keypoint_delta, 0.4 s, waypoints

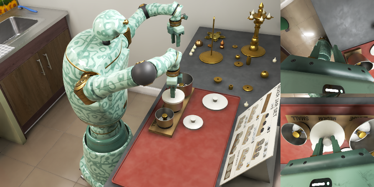R 82 934 1119, 0 100 -1, 20 1 98, 26. L 134 883 1524, 0 100 0, 47 0 -88, 40. Base. Camera 1061, -6 63 77, 100 9 0

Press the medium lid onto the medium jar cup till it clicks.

R501502501497500489502501511 L500500500 B500500500
